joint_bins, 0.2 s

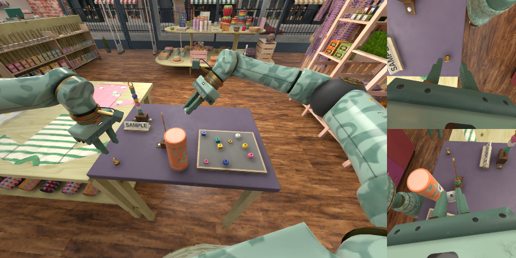R joints 92 38 -85 80 -76 81 -84, 524 -92 1176, -8 71 -70, 99 11 0, 19. L joints 111 40 -111 102 -106 93 -90, 460 198 1114, -1 0 -100, -87 49 1, 38. Torso joints 431. Base. Camera 118 -19 1471, 70 -16 -70, -23 -97 0

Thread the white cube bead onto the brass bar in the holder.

135 112 125 124 131 122 140 33 128 128 128 128 128 128 128 88 129 128 128 128
